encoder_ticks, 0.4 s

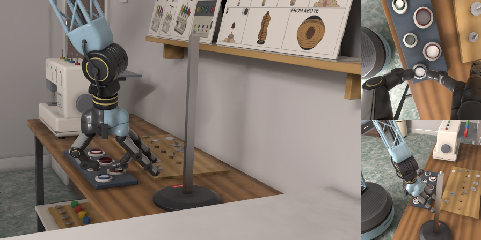R joints 23 50 7 103 19 30 -25, 700 -130 42, 5 25 -97, 98 -18 0, 24, tips 0 -26 158, 30 121 161, 0 22 160, -30 122 160. Torso joints 504. Camera 507 -1286 418, 31 93 -21, 95 -31 4
2309,2621,2127,3220,2260,2392,1768,24,0,-26,158,30,121,161,0,22,160,-30,122,160,504

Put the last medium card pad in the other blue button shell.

2230,2605,2129,3218,2215,2384,1766,27,0,-26,158,30,125,157,0,24,160,-30,125,157,504
